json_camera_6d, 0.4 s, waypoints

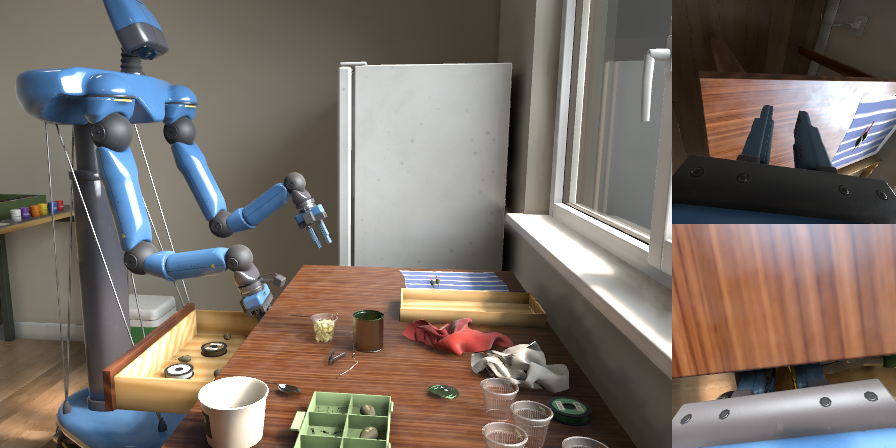R -175 294 1525, 38 90 19, -12 26 -96, 24. L -42 63 1878, 44 90 1, 88 -43 -19, 26. Base. Camera 1215, 0 -99 -17
{"right": {"position": [-0.175, 0.294, 1.525], "rotation": [0.916, -0.345, -0.205, -0.119, 0.255, -0.960], "gripper": 0.024}, "left": {"position": [-0.042, 0.063, 1.878], "rotation": [0.163, -0.092, 0.982, 0.883, -0.432, -0.187], "gripper": 0.026}, "base": [0.000, 0.000, 0.000]}

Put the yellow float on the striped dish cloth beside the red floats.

{"right": {"position": [-0.171, 0.304, 1.526], "rotation": [0.915, -0.347, -0.206, -0.119, 0.255, -0.960], "gripper": 0.024}, "left": {"position": [-0.042, 0.063, 1.878], "rotation": [0.163, -0.092, 0.982, 0.883, -0.431, -0.187], "gripper": 0.026}, "base": [0.000, 0.000, 0.000]}
